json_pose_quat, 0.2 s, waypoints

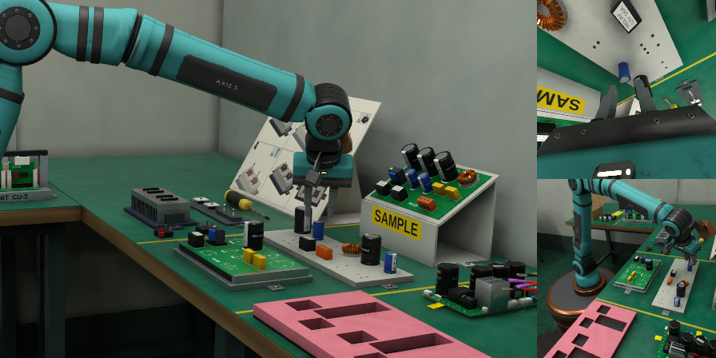R 729 -355 71, 33 28 -90, -65 76 0, 33. Camera -610 -1416 442, 73 66 -18, 67 -74 4
{"arm": {"position": [0.729, -0.355, 0.071], "rotation": [0.207, -0.337, 0.915, 0.078], "gripper": 0.033}}

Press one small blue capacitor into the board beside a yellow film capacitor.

{"arm": {"position": [0.729, -0.355, 0.059]}}
